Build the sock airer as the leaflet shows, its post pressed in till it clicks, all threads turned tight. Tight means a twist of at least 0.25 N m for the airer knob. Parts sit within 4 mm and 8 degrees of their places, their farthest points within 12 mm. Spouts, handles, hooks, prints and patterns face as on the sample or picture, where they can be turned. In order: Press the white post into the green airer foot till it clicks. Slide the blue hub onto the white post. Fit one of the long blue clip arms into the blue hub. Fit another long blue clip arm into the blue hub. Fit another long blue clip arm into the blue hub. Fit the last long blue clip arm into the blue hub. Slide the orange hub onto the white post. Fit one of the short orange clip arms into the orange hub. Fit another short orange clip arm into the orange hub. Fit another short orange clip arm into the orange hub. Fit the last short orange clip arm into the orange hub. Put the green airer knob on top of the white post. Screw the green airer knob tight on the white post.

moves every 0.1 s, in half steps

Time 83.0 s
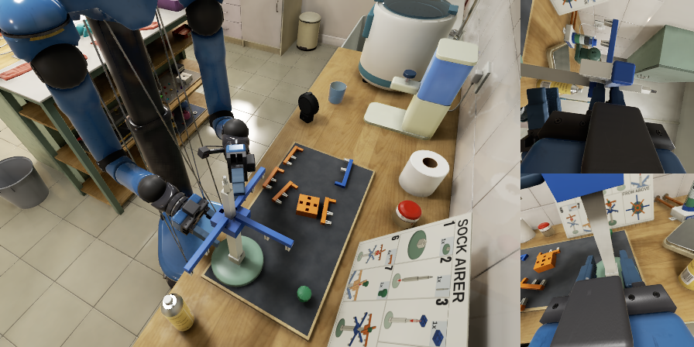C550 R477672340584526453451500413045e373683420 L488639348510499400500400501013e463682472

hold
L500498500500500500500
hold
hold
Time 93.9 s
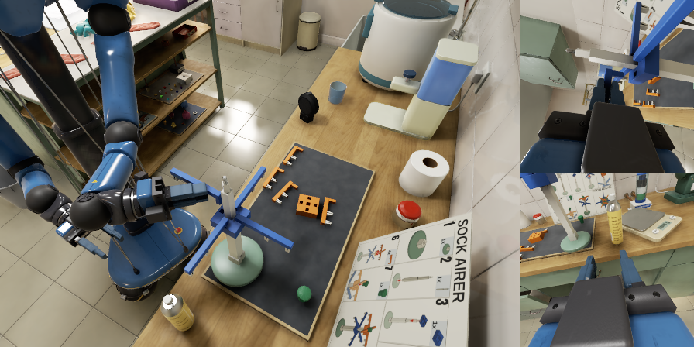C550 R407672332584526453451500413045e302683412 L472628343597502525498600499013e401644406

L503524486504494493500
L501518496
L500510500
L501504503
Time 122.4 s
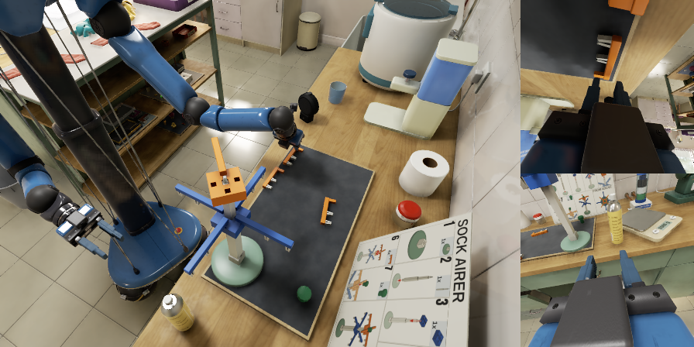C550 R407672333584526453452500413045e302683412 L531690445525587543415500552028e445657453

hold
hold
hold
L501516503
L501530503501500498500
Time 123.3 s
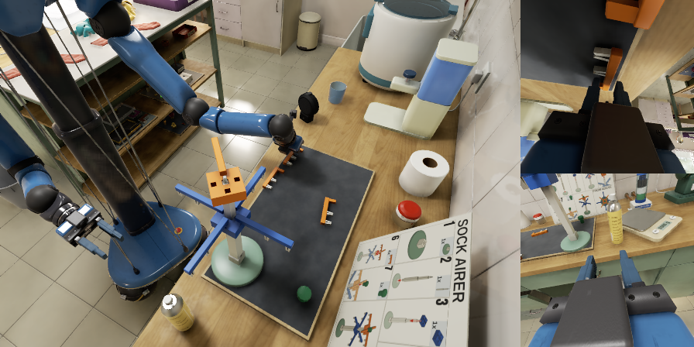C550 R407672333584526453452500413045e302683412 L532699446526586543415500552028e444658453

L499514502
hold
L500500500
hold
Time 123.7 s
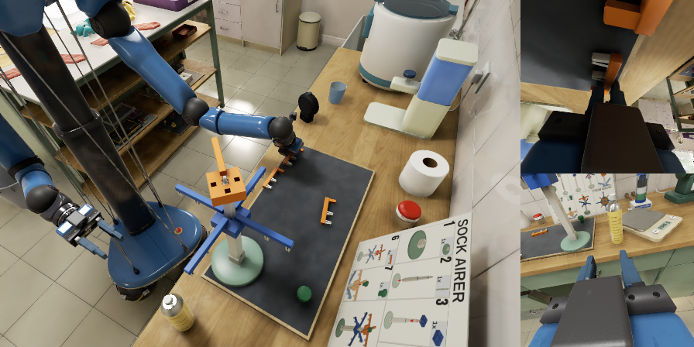C550 R407672333584526453452500413045e302683412 L532701446526586543415500552013e444658454

hold
hold
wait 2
L500480500
L499460497
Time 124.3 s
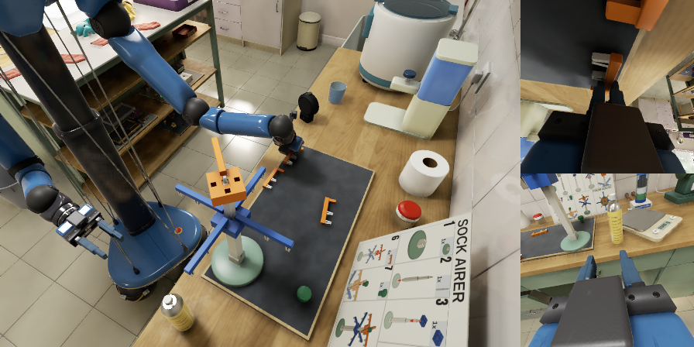C550 R407672333584526453452500413045e302683412 L532698446527586543415500552013e444658454

L494448485491494501500
L488444466482488502500
L478448433473482504500
L469456405465476505500
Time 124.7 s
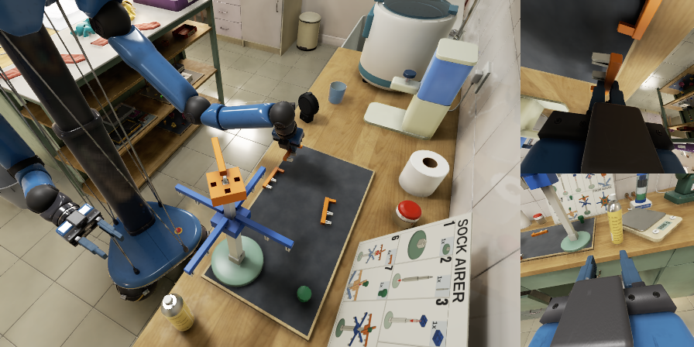C550 R407672333584526453452500413045e302683412 L529686435521593531410507542013e447655451

L464462389462474506500
L461466383462474506500
L459466383463476504500
L460466387463476504500
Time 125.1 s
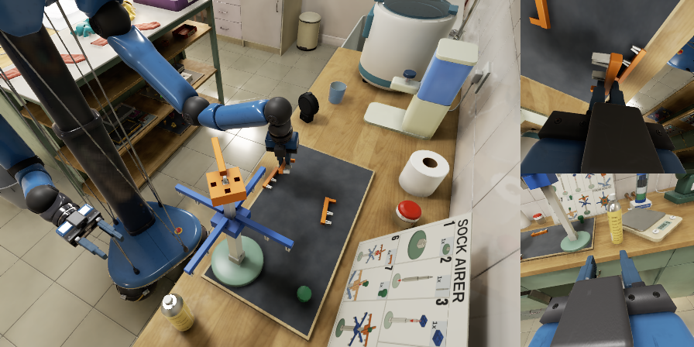C550 R407672332584526453452500413045e302683412 L521680412514598510404512524013e448650444

L461464396465476505500
L462464407468480506500
L470472433475486504500
L481482458484490503500
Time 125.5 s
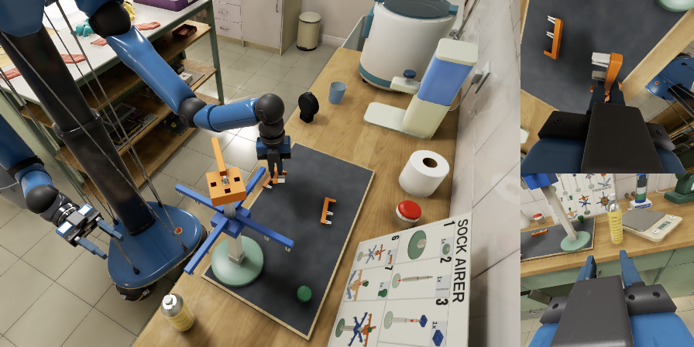C550 R407672332584526453452500413045e302683412 L513672392511599488401512505013e447648440

L490492480
hold
hold
hold
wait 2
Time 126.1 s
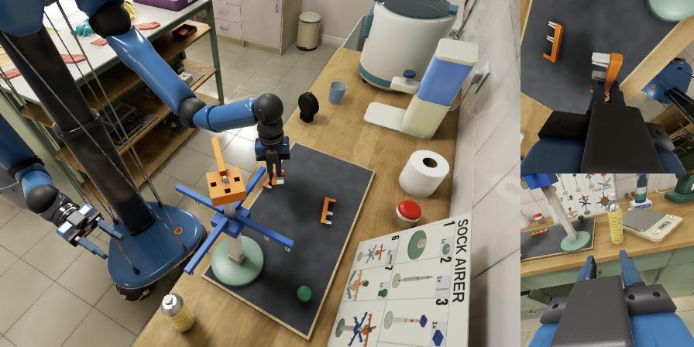C550 R407672333584526453452500413045e302683412 L512671390510598486401511504013e446648439

B500506506
B500518516
B500530526
L511504512497500501500 B500540534
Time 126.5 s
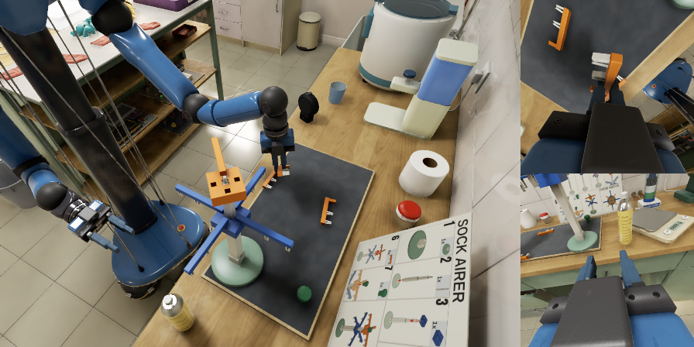C550 R416672339587526457456501410045e309683415 L518670401512599487401512500013e452648449

B499547541
B499550544
B499549543
L494494498 B499545540
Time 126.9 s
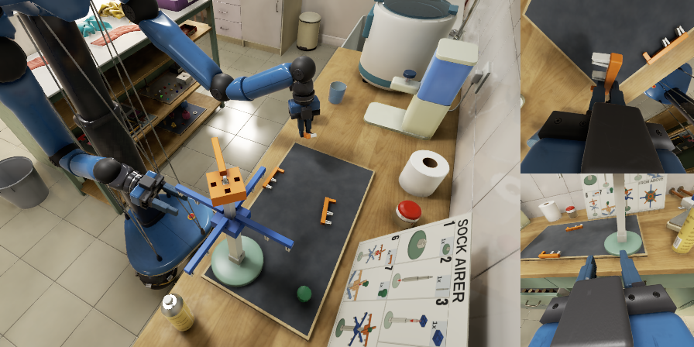C550 R449672369591527469468499405045e331683428 L542672444512598487402511486013e468648480

B498538535
B499528527
B500517516
B500506506
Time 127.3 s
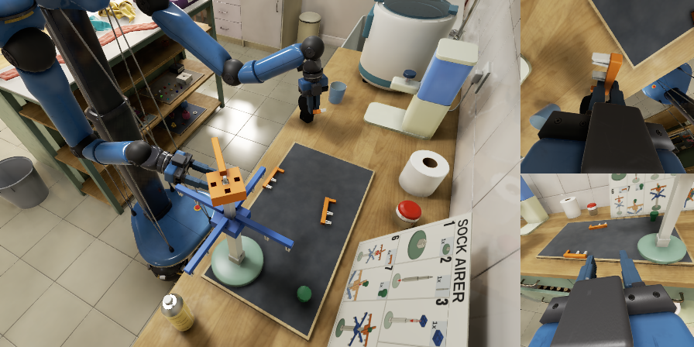C550 R464672388593526476475499403045e343683437 L551671470514598488403511478013e475648501

hold
hold
hold
hold
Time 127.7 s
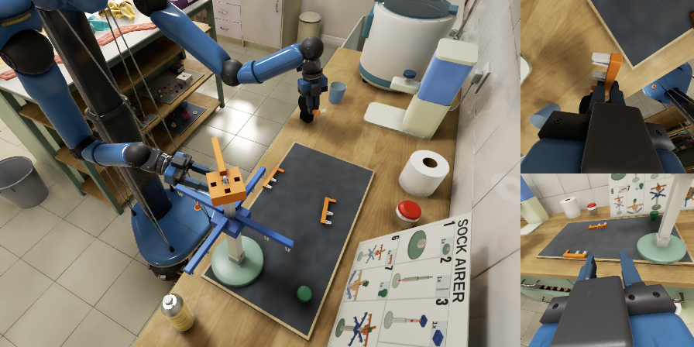C550 R463672386594526477476500403045e342683437 L550671469514598489403511478013e475648501

hold
hold
hold
hold
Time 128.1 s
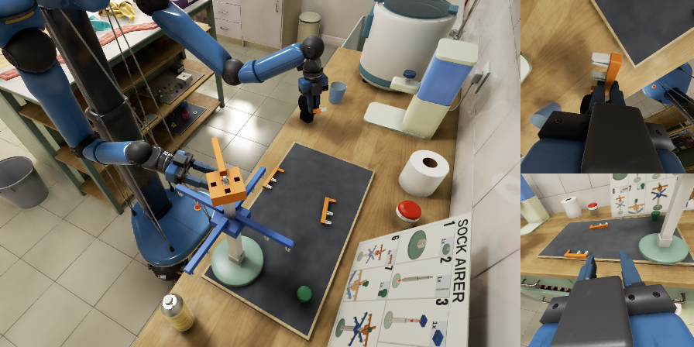C550 R465672388594526477476500403045e343683437 L551671471514598489403511478013e475648501

hold
L495492477495498503500
L494484456489494509500
L489472427482490515500
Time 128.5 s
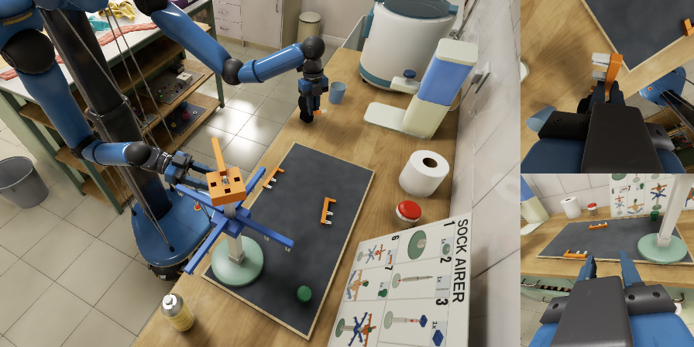C550 R464672387594526477476500403045e343683437 L550669466511598485403507476013e476646499

L483462401478488520500
L472452389475486523500
L464444387473486525500
L457438388475486525500
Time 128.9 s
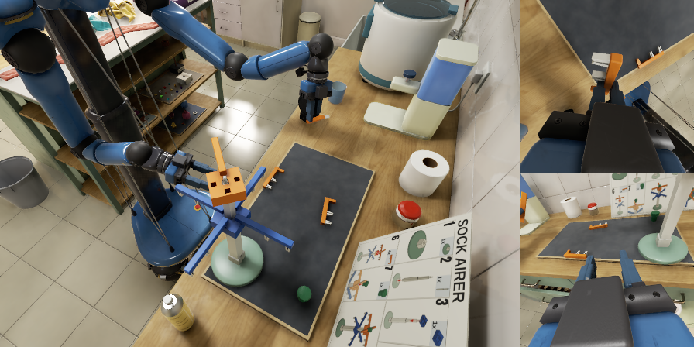C550 R464672388594526477476500403045e343683437 L544660442497595468407485466013e480636491

L454434394474486527500
L454432398474486527500
L454430400476486528500
L452430399476486528500
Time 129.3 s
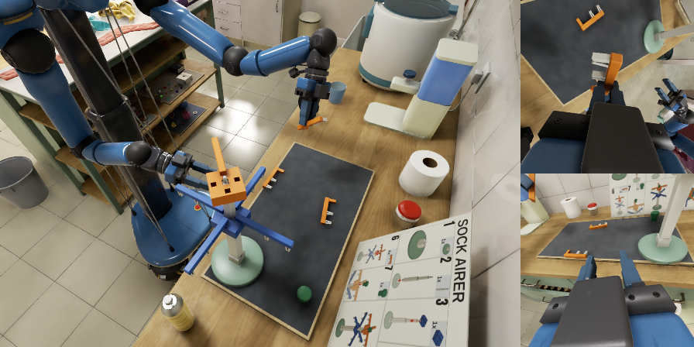C550 R464672388594526477476500403045e343683437 L534645419482585450417460462013e481627483

L452428399474486527500
L450426399474486527500
L449426400476486528500
L450426403476486528500
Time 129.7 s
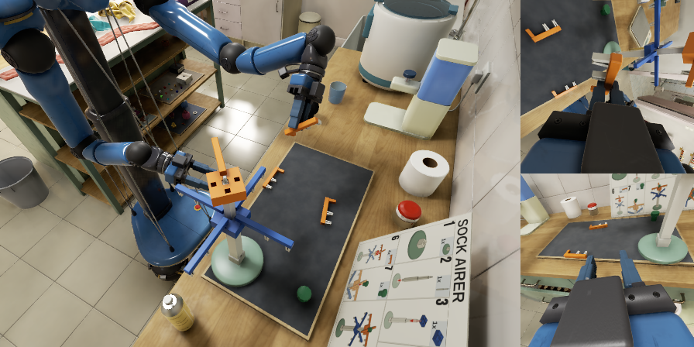C550 R464672388594526477476500403045e343683437 L523629396472569434432437463013e479621476

L450426403476486528500
L450426403476486528500
L452426404475486530500
L450428403473486529500
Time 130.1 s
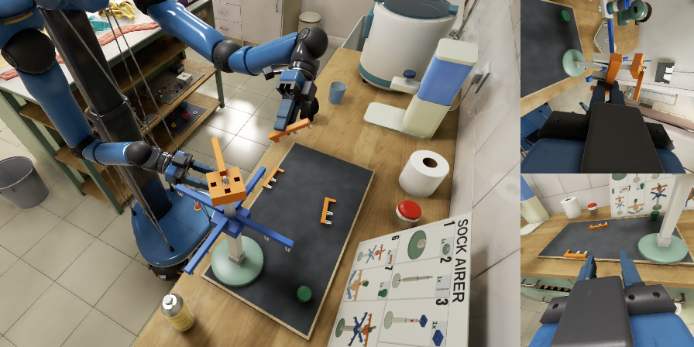C550 R464672388594526477476500403045e343683437 L512612375466549420452418470013e475615468

L451430401473486529500
L451432401472484533500
L451440401471482535500
L456464407469480536500
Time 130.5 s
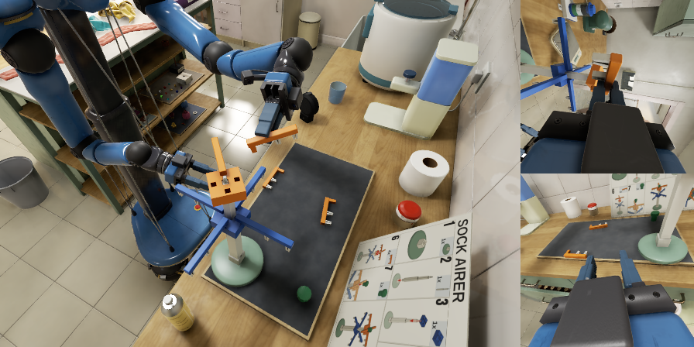C550 R464672388594526477476500403045e343683437 L500597352467523408478404484013e468613460

L462488420469482536500
L479518451478486526500
L494534481489492515500
L501526498494496506500
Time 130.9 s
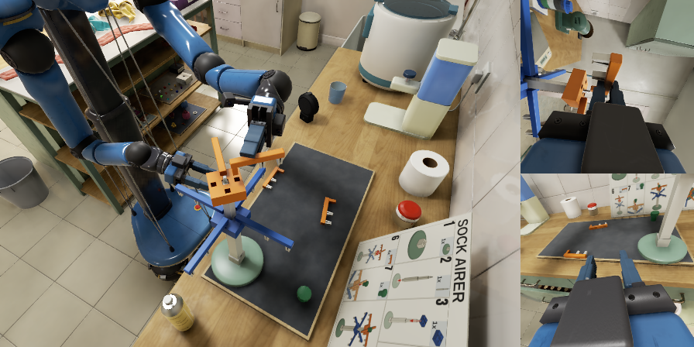C550 R464672387594526477476500403045e343683437 L494599340474501403499400499013e461620457

L501514503
hold
hold
hold
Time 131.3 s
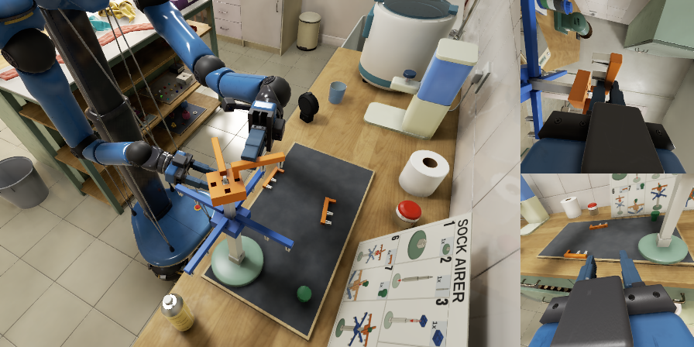C550 R464672388594526477476500403045e343683437 L495601341475500403500400500013e461622457

hold
hold
hold
hold
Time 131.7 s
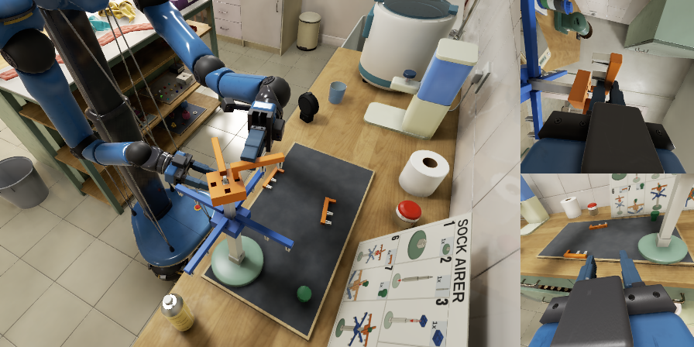C550 R464672388594526477476500403045e343683437 L495601340475500403500400500013e461622457

hold
L499498502
hold
L499500502
hold
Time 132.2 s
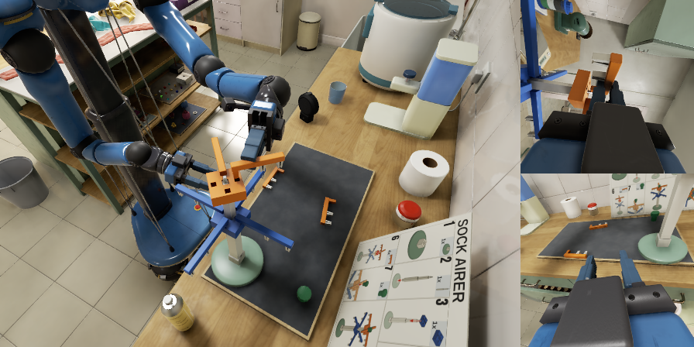C550 R464672388594526477476500403045e343683437 L495601341475500403500400500013e461622458

hold
hold
L502504501496500499500
L502508501494500498500
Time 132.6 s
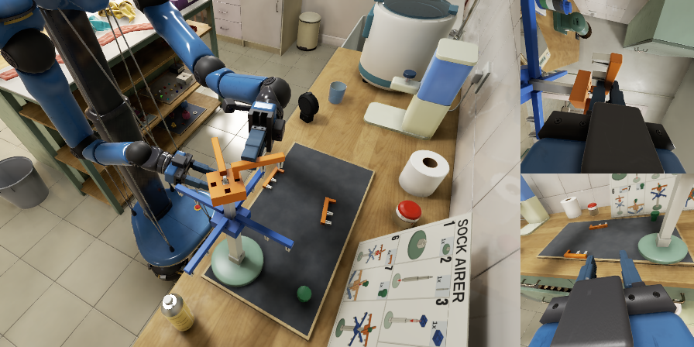C550 R464672388594526477476500403045e343683437 L495602341475499403499400501013e461622458

L501514503
L499516502
L500520500
L501524498502502501500
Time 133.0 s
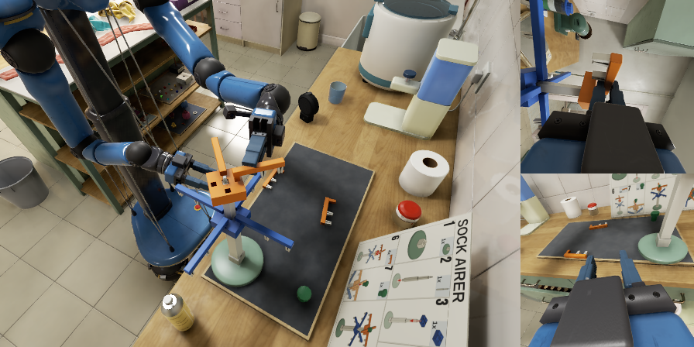C550 R464672388594526477476500403045e343683437 L495606341475498403499400502013e461624458

L500526500504502501500
L500522500504500501500
L500516500
hold
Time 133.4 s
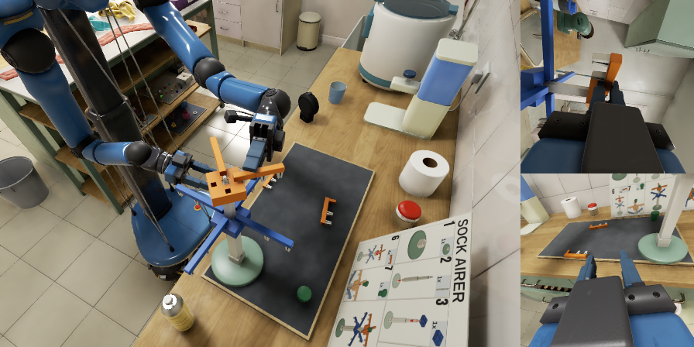C550 R464672388594526477476500403045e343683437 L495609341475498403500400501013e461625458

hold
hold
R513504506498494506483 L501504498
R526506515496484511500 L501498498505500497515
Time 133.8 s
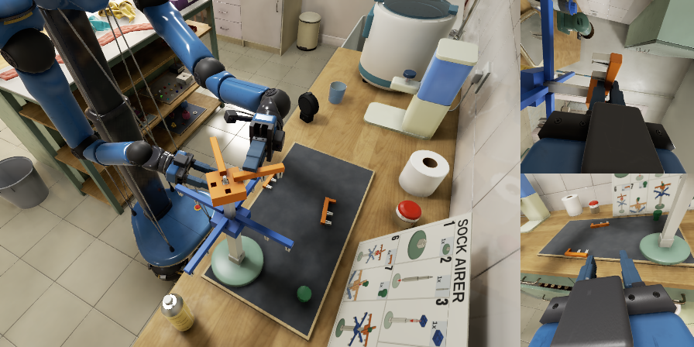C550 R466672389594529480479498402045e344683436 L495609341475499403500400501013e461625458

R547510524492474516500
R561514533490466522500 L501498503
R567516540489458526500 L504498518
R568518542488454528500 L511500537
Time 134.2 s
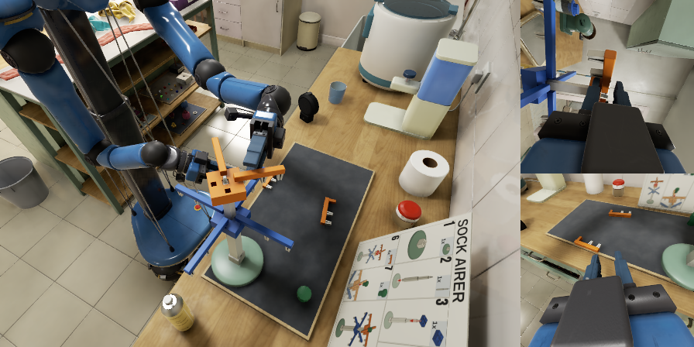C550 R477675395591541499503490401028e358683429 L496609342475501403500400499028e461626459

R568518542488454528500 L516500554499500496500
R568516542488456530500 L521498568499498489500
R564516543488456530500 L532496587499496483500
R562516540488454528500 L543496599501494477500
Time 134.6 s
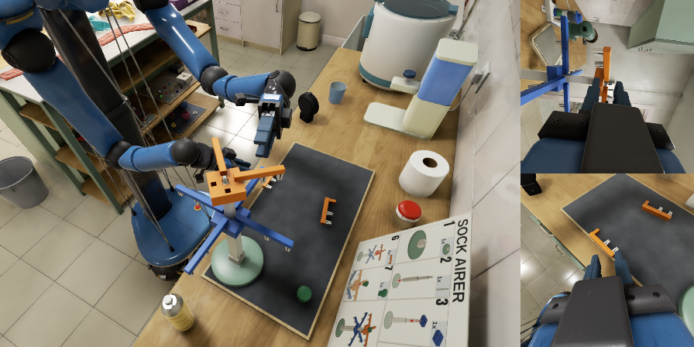C550 R494680405572564527544487411028e382676419 L502608360478503403490401499028e463636467

R561518538488454528500 L549494605503492473500
R557518536488456530500 L551492606501492471500
R552522534488456530500 L553492605501492471500
R546526532488458528500 L553492605503492472500
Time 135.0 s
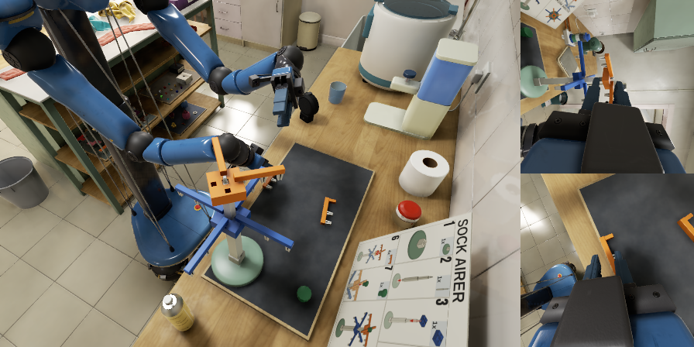C550 R507685413544580541574493434028e405661414 L514607383486509401468405496028e467644479

R533528526490464522500 L553490605503492472500
R521528518492472518500 L553490605503490472500
R509522511494482513500 L553490606502490469500
R500514506496490507500 L551490606502492469500
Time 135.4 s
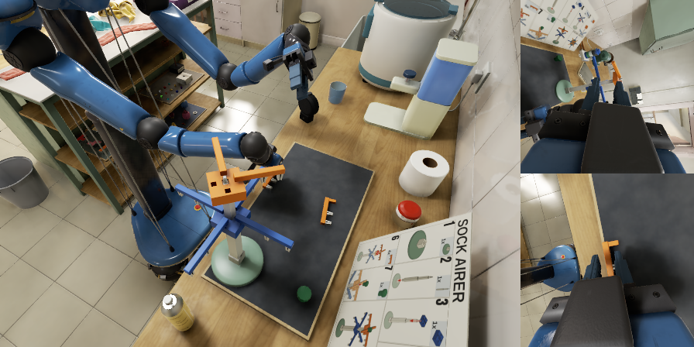C550 R512690417526586544586500449028e419647413 L526605407496513401448415491028e472647491

R497508501 L549490605503490472500
L551488604503490472500
L551490604503490472500
L551488604503490472500
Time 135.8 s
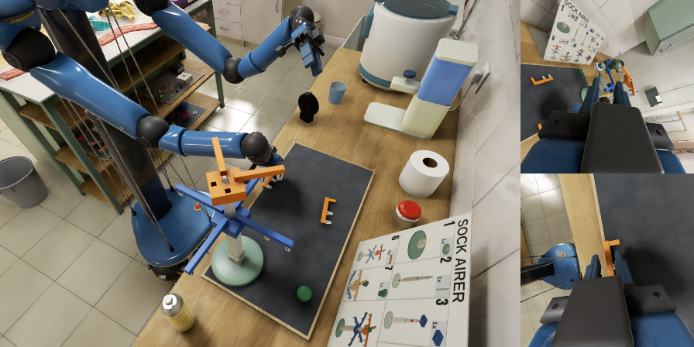C550 R511691417525587543587500450028e420646413 L538603430507515401432429484028e476648503

L551490606503488472500
L549488605503488473500
L546488600503490473500
L540490587504492476500
